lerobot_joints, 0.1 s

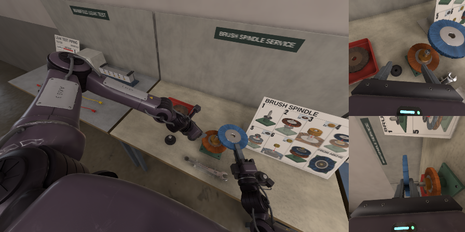R joints 46 49 -115 106 66 -11 -42, 491 -93 163, 90 44 0, 0 0 -100, 12. L joints 95 48 -124 116 -21 -29 -71, 520 94 150, 57 -34 -75, -52 -86 0, 80. Torso joints 860. Base. Camera 125 34 706, 57 29 -77, 45 -89 0
{"right_j1.pos": 45.6, "right_j2.pos": 48.9, "right_j3.pos": -115.2, "right_j4.pos": 106.0, "right_j5.pos": 66.5, "right_j6.pos": -11.5, "right_j7.pos": -42.2, "right_grip.pos": 11, "left_j1.pos": 94.8, "left_j2.pos": 48.4, "left_j3.pos": -124.5, "left_j4.pos": 116.1, "left_j5.pos": -20.8, "left_j6.pos": -29.2, "left_j7.pos": -71.2, "left_grip.pos": 72, "t1.pos": 859.5, "forward.pos": 0.0, "left.pos": 0.0, "turn_left.pos": 0.0}

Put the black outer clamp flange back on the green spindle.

{"right_j1.pos": 44.9, "right_j2.pos": 43.4, "right_j3.pos": -114.9, "right_j4.pos": 102.2, "right_j5.pos": 66.2, "right_j6.pos": -11.9, "right_j7.pos": -42.5, "right_grip.pos": 0, "left_j1.pos": 91.2, "left_j2.pos": 53.5, "left_j3.pos": -123.8, "left_j4.pos": 113.8, "left_j5.pos": -18.1, "left_j6.pos": -26.4, "left_j7.pos": -78.1, "left_grip.pos": 72, "t1.pos": 859.1, "forward.pos": -0.1, "left.pos": 0.0, "turn_left.pos": 0.0}
